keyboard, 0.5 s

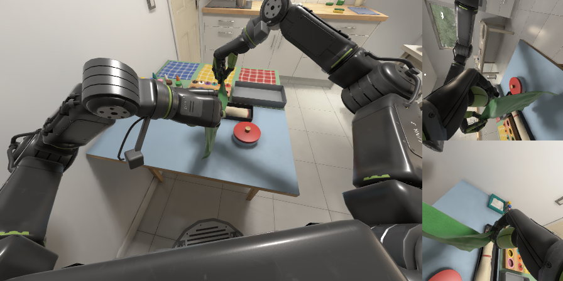R 37 265 479, -11 99 -5, -94 -9 33, 0, tips 13 46 123, 22 51 126, 7 53 128, -12 47 121, -28 49 109. L -2 263 271, 19 74 64, -98 7 20, 0, tips 9 -50 122, 21 -46 124, 2 -54 129, -12 -47 122, -28 -49 109. Base. Camera 518, 0 79 61, 100 0 0

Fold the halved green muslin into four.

R> a2 s1 L> a1
